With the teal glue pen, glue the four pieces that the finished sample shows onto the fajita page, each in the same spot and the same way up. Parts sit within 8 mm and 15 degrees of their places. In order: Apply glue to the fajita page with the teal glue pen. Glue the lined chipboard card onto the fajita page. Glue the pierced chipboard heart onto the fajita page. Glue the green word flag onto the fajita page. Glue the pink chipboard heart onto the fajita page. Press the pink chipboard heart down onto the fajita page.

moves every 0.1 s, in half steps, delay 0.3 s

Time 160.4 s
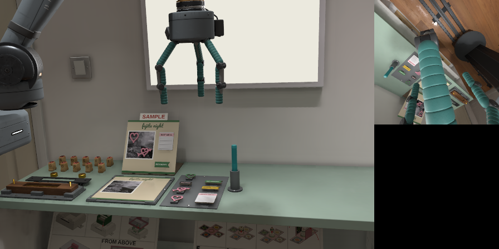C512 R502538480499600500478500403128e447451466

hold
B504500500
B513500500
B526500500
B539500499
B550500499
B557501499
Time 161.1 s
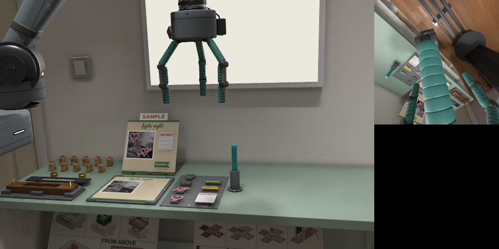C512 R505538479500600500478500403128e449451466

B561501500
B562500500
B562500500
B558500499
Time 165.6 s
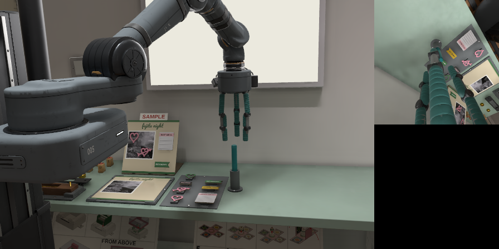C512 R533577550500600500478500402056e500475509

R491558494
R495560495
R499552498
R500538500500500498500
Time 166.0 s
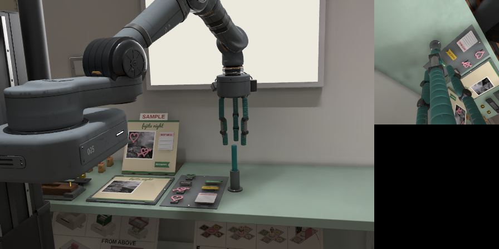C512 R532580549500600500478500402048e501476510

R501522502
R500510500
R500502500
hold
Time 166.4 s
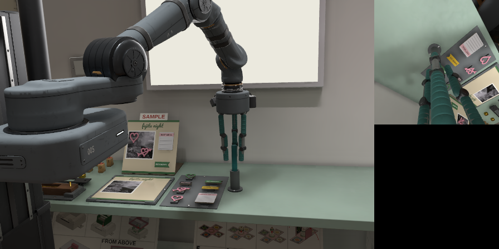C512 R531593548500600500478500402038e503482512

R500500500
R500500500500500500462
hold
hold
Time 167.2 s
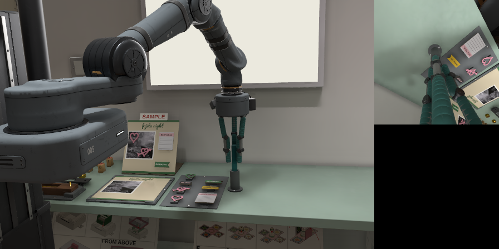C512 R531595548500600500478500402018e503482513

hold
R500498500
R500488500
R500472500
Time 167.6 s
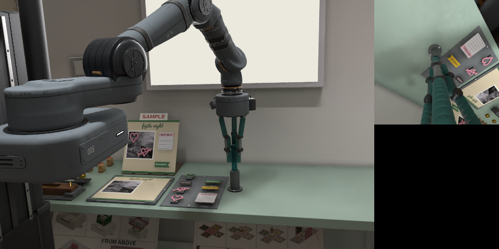C512 R531595548500600500478500402016e503482513

R500446500
R494426499
R473426502
R447442508
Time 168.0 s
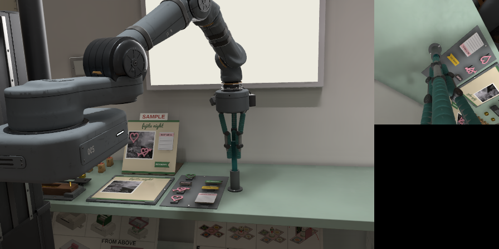C512 R531590548500600500478500402016e502480512

R418472515
R401500517
R397512518
R395514517500500502500
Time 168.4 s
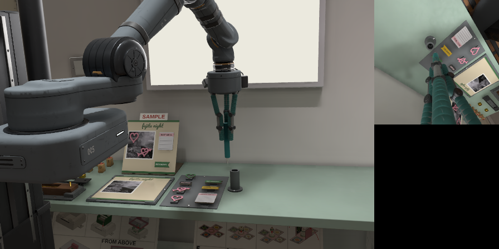C512 R523576549501600501478501402016e496470509

R397512516
R397514516
R397516516
R397520516
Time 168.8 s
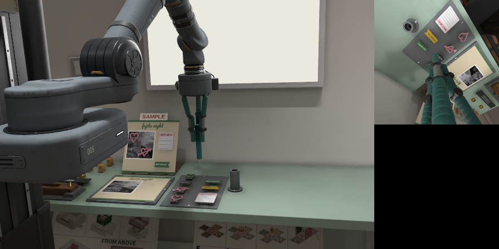C512 R501579553501600500478500402016e484465513

R405528516
R412538514
R432542510
R451538508
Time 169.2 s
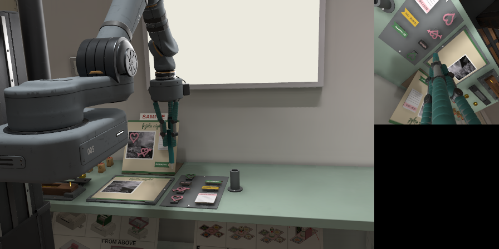C512 R479582556501600500478500402016e471464518

R470528505
R483518502
R491508502
hold
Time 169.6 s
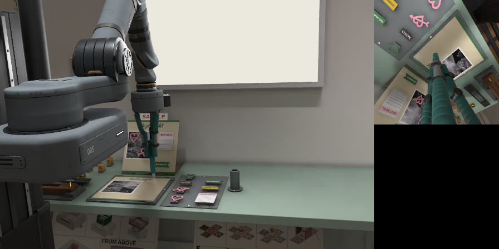C512 R465591558501600499478499402016e461468525

hold
hold
R503506497
R503514495
R501518494
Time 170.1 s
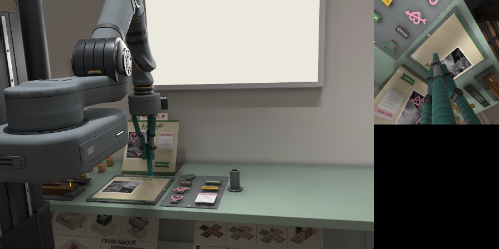C512 R464593558500600500478500402016e460469526

R500518498
R500514500
R500508500
hold
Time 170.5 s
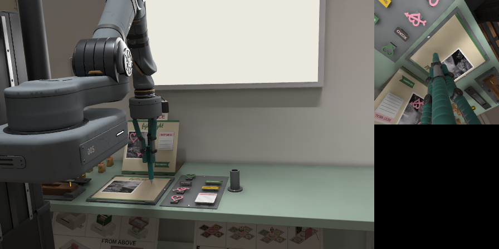C512 R464596558500600500478500402016e461471527

hold
R500492500
R493482502
R466480514
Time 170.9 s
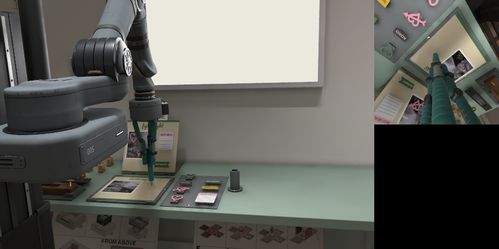C512 R464597557500600500478500402016e461472528

R436486527
R419492538
R414498539
R419500538502500500500
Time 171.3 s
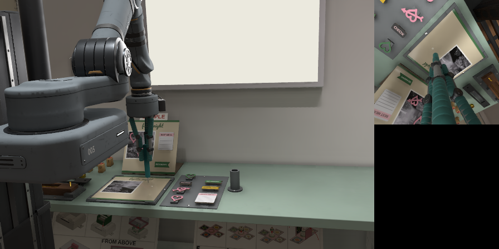C512 R459593559500600500478500402016e459470527

R428500532
R442508525
R463518518
R482520508
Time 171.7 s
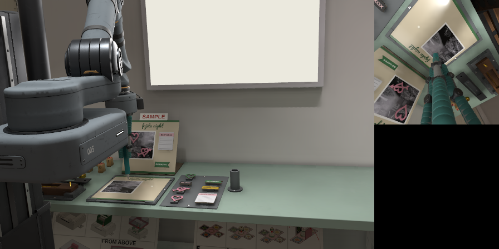C512 R442593567501600500478500402016e445472531

R495516503
hold
hold
R502492500
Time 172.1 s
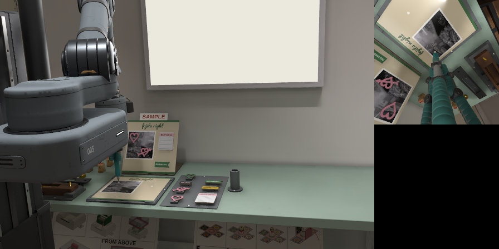C512 R434596570501600500478500402016e439475534

R503480495
R511478466
R518486436
R522494425
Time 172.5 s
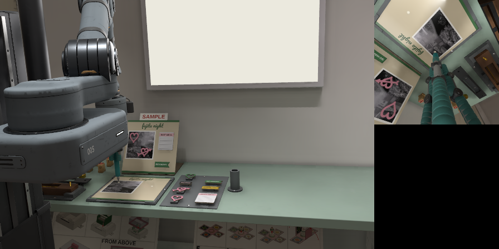C512 R435595570500600500478501402016e439475534

R522500427498500501500e513472479
R516510444
R509520463
R504520483
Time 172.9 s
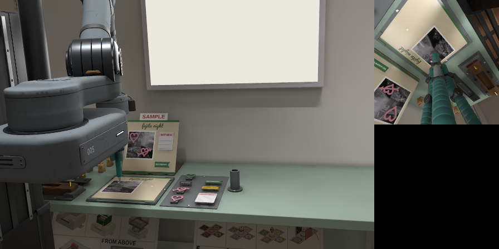C512 R438593560501600501478501402016e442468528

R501516494
R500510500
R500502500
R500492500
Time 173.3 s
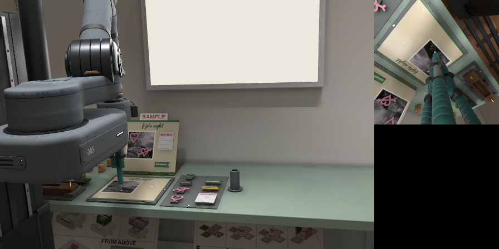C512 R441596551500600500478500402016e443467527

R505480495
R529480476
R552486455
R562494447
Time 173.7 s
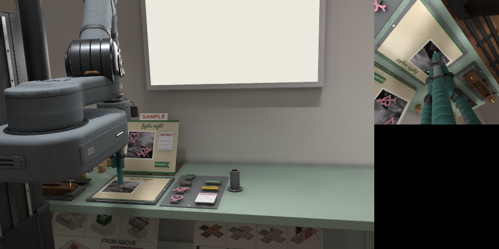C512 R441595551500600500478500402016e443467527

R560500449
R545510460
R531518473
R516520485
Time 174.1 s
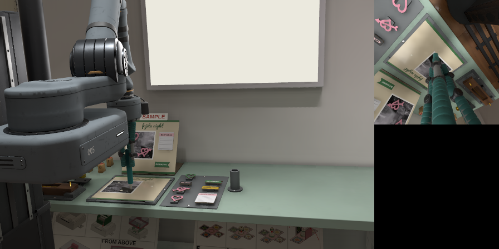C512 R452593542500600501478501402016e451463522

R505516495
R500510500
hold
hold
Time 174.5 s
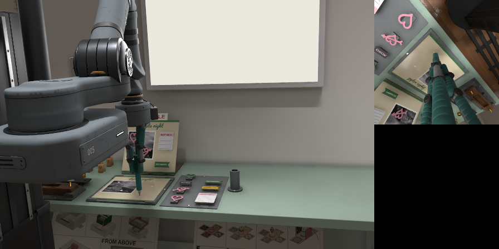C512 R457596536500600500478500402016e457464522

R500492502
R504476501
R520452501
R544440505
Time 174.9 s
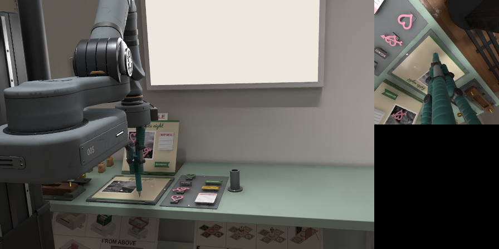C512 R457596536500600500478500402016e457465522

R573448512
R593466515498500500500
R605476517
R605478517
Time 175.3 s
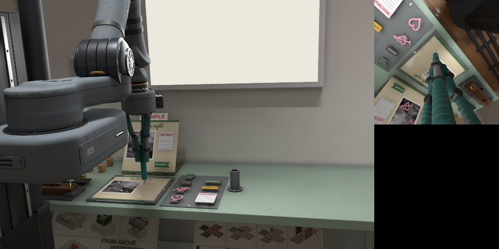C512 R463586537500600500478500402016e460459515

R605476515
R603476515
R605480516
R605484515
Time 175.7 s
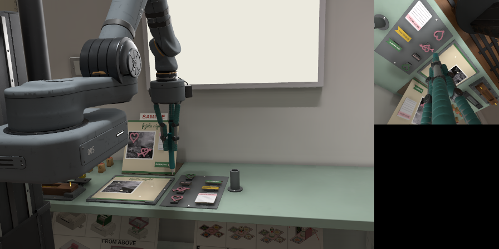C512 R485580541499600499478499402016e473458509

R603490515
R603494515
R595498515
R583502512
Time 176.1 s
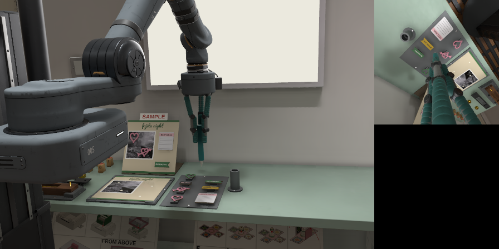C512 R508576545499600499478499402016e485462507

R559514510
R537522507
R519522505
R508518502500500498500
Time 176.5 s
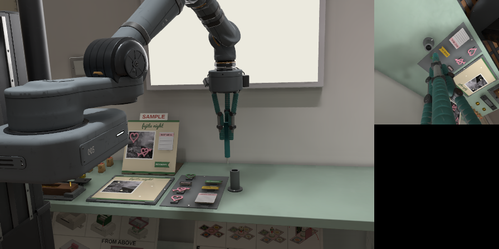C512 R527577548499600499478499402016e497470508

hold
hold
hold
hold
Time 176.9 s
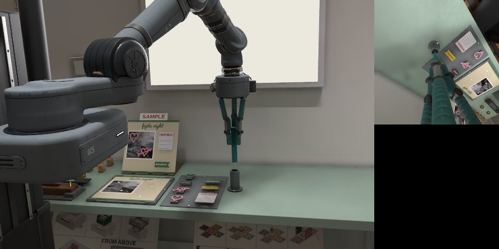C512 R531581548500600500478500402016e500475509

R500508500
R500516500
R500526500
R500536500
R500544500
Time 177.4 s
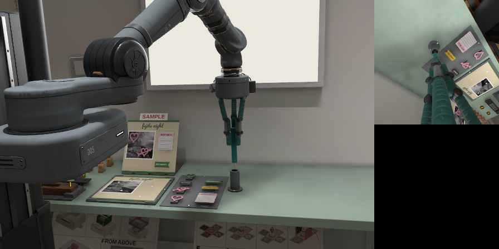C512 R531581548500600500478500402016e500475509

R500546502
R500536502502500499500
R500522500
R500510498
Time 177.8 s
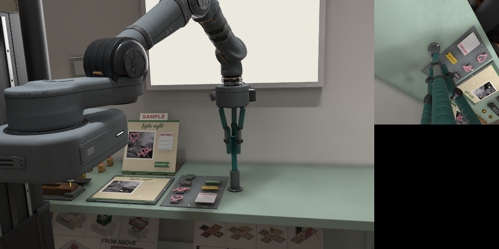C512 R531588548500600499478499402016e502479511

hold
hold
R500500500500500500540
R500500500500500500540
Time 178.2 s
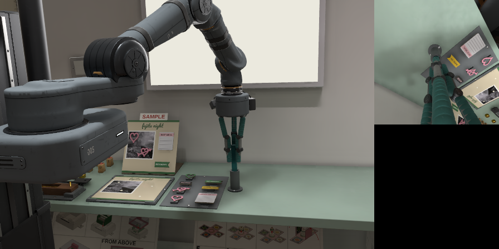C512 R531595548500600500478500402016e503482512

R500502500500500500540
R500502500500500500540
R500500502500500500540
R500500500500500500540
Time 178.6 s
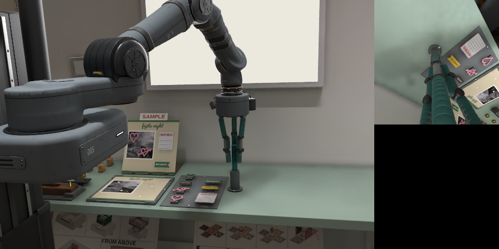C512 R531595548500600500478500402022e503482512

R500500500500500500540
hold
hold
hold
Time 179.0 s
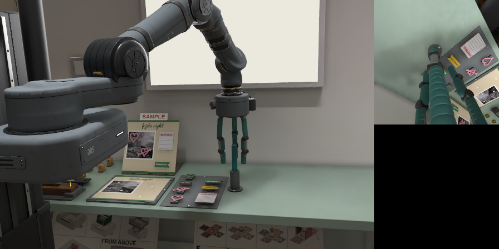C512 R531595548500600500478500402056e503482512

hold
hold
hold
R500498500
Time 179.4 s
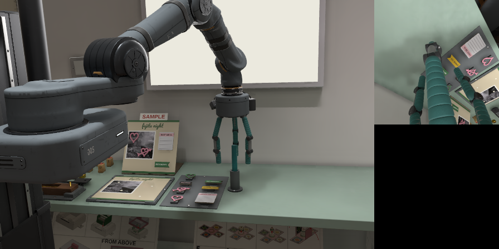C512 R531595548500600500478500402087e503482512

R500496500
R500486500
R498472500
R497446497
R494426492
R477420476
